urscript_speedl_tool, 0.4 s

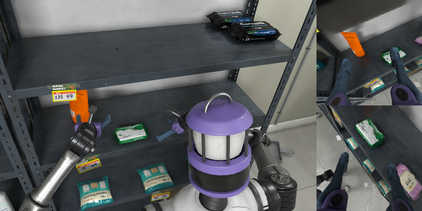R 77 847 861, -56 75 34, 51 0 86, 100. L -216 727 785, -3 36 93, 100 0 3, 100. Camera 975, 3 63 77, 100 -5 0

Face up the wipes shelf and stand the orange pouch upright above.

speedl(in_tool([0.000, 0.000, 0.000, 0.00, 0.00, 0.00]), a=5) # right
rq_move(0) # right
speedl(in_tool([-0.020, 0.021, 0.098, 0.63, -0.07, -0.27]), a=5) # left
rq_move(0) # left
